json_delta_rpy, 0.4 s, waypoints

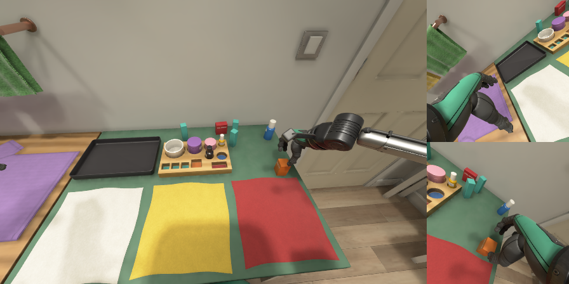R 480 -296 875, 0 1 -100, 100 -6 0, 51, tips 15 14 124, 24 79 125, 6 80 125, -10 40 66, -21 39 60. L 330 432 1010, -1 1 -100, -100 0 1, 96, tips 15 12 123, 21 -106 124, 4 -106 125, -13 -107 122, -28 -104 102. Base. Head -5 36. Camera 149 -8 1282, 71 -7 -70, -9 -100 1

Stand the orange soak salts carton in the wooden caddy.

{"right": {"position": {"x": -1.7, "y": -4.6, "z": -38.7}, "rotation": {"roll": -0.2, "pitch": 0.3, "yaw": -0.3}, "thumb": {"thumb_x": 0.2, "thumb_y": 0.0, "thumb_z": 0.0}, "index": {"index_x": 0.0, "index_y": 0.2, "index_z": 0.0}, "middle": {"middle_x": 0.0, "middle_y": -0.5, "middle_z": 0.0}, "ring": {"ring_x": 0.0, "ring_y": -0.4, "ring_z": -0.8}, "little": {"little_x": 0.2, "little_y": 0.1, "little_z": 0.0}}, "left": {"position": {"x": 0.3, "y": 0.1, "z": -0.2}}, "head": {"pan": 0.0, "tilt": -0.1}}
